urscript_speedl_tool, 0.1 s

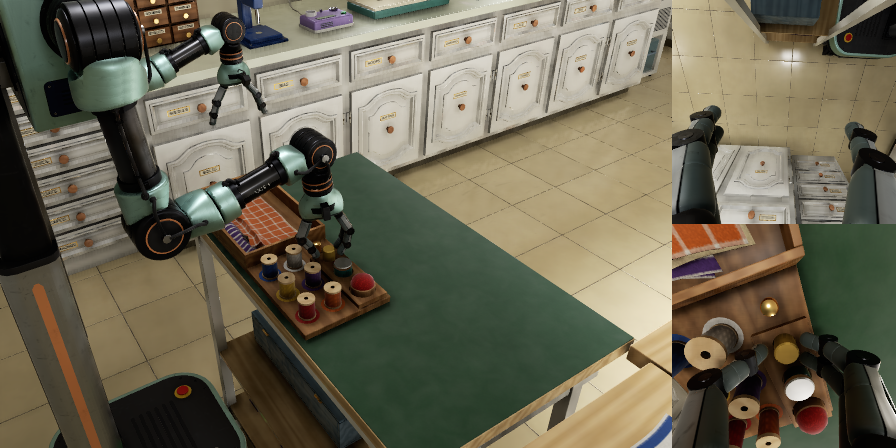R -36 777 1063, 9 100 3, 95 -9 30, 33, tips 0 -26 146, 12 24 146, -12 24 147. L -285 709 1606, 0 100 0, -84 0 -54, 126, tips 0 75 145, 12 -74 147, -12 -74 146. Base. Camera 827, -1 56 83, 100 2 0

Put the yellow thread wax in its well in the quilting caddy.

speedl(in_tool([-0.002, 0.006, -0.069, 0.00, 0.00, 0.00]), a=5) # right
rq_move(188) # right
set_thumb([0.000, 0.000, 0.000]) # right
set_index([0.000, 0.000, 0.000]) # right
set_middle([0.000, 0.000, 0.000]) # right
speedl(in_tool([0.000, 0.000, 0.000, 0.00, 0.00, 0.00]), a=5) # left
rq_move(0) # left
set_thumb([0.000, 0.000, 0.000]) # left
set_index([0.000, 0.000, 0.000]) # left
set_middle([0.000, 0.000, 0.000]) # left
set_base([0.000, 0.000, 0.00])
